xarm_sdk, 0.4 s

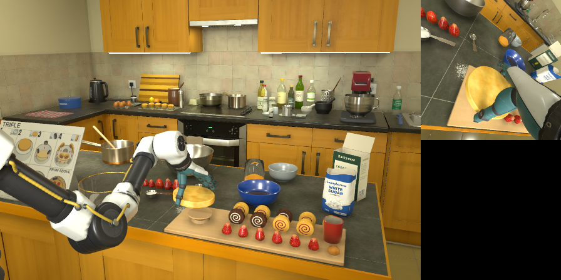R 546 -456 95, -1 0 -100, 91 -41 -1, 96, tips 22 -6 124, 25 138 103, 3 125 122, -17 139 103, -29 108 100. Base. Camera -482 -712 557, 95 18 -25, 18 -98 -1
arm.set_servo_cartesian([546.3, -456.0, 94.6, -179.3, 0.1, 65.9])
arm.set_gripper_position(850)
arm.move_thumb(22.2, -6.4, 123.9)
arm.move_index(25.5, 138.4, 102.7)
arm.move_middle(2.7, 124.7, 121.8)
arm.move_ring(-17.1, 139.1, 103.3)
arm.move_little(-29.4, 107.8, 100.1)
base.move(0.0, 0.0, 0.0)

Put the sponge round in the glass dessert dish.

arm.set_servo_cartesian([565.5, -374.3, 124.2, -176.9, -0.8, 79.5])
arm.move_thumb(33.4, 1.1, 125.8)
arm.move_index(25.4, 138.1, 102.9)
arm.move_middle(3.4, 115.0, 125.6)
arm.move_ring(-16.9, 138.4, 103.6)
arm.move_little(-29.3, 108.0, 100.2)
base.move(0.1, 0.1, 0.0)
